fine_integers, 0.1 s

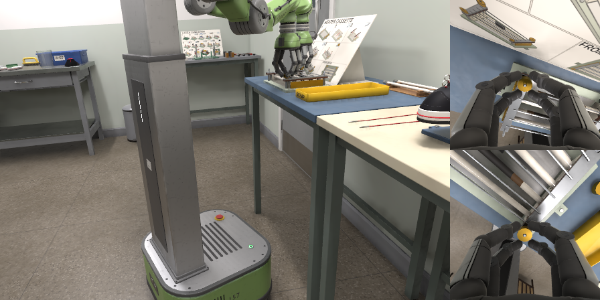R 405 -29 891, 0 0 -100, 34 -94 0, 11, tips 18 -14 146, 18 13 146, -18 13 146, -18 -12 146. L 631 133 891, 0 0 -100, -2 -100 0, 11, tips 19 14 146, 18 -13 146, -18 -12 146, -18 13 146. Base. Camera -434 -1000 1055, 46 82 -35, 86 -51 -6
40471,-2906,89063,30934,5412,22,1054,1832,-1394,14603,1842,1260,14570,-1842,1264,14575,-1842,-1237,14563,63106,13281,89058,-31408,365,-19,1080,1879,1402,14621,1842,-1277,14596,-1842,-1228,14577,-1842,1285,14607,0,0,0

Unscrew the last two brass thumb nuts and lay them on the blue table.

40421,-2848,89014,31276,-2778,4,1820,1816,-1668,14681,1842,1660,14670,-1842,1664,14675,-1842,-1834,14699,62981,13297,88983,-30249,8483,-8,1863,1879,1602,14721,1842,-1677,14696,-1842,-1980,14682,-1842,1685,14707,-3,3,0
